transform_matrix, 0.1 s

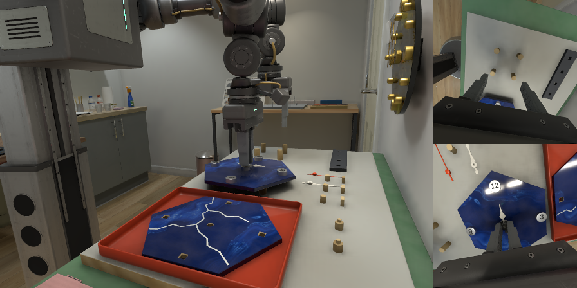R 462 -106 70, 1 0 -100, -34 -94 0, 13. L 522 87 118, 0 0 -100, 96 -29 0, 70. Base. Camera 489 -671 234, -15 96 -22, 99 15 -5
right matrix: 0.942 -0.335 0.005 0.462 -0.335 -0.942 0.000 -0.106 0.005 -0.001 -1.000 0.070; gripper: 0.013
left matrix: 0.292 0.956 0.003 0.522 0.956 -0.292 0.001 0.087 0.002 0.003 -1.000 0.118; gripper: 0.070
base: 0.000 0.000 0.000

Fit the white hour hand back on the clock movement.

right matrix: 0.942 -0.336 0.006 0.488 -0.336 -0.942 0.000 -0.108 0.005 -0.002 -1.000 0.083; gripper: 0.026
left matrix: 0.292 0.956 0.004 0.521 0.956 -0.292 0.001 0.087 0.002 0.004 -1.000 0.119
